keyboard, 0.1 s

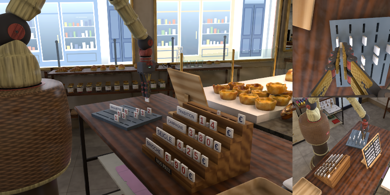R -4 334 1361, 1 100 2, -74 2 -67, 5. Base. Camera 473, -1 25 97, 100 2 0

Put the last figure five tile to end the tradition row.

> d9 r7 s21 x5
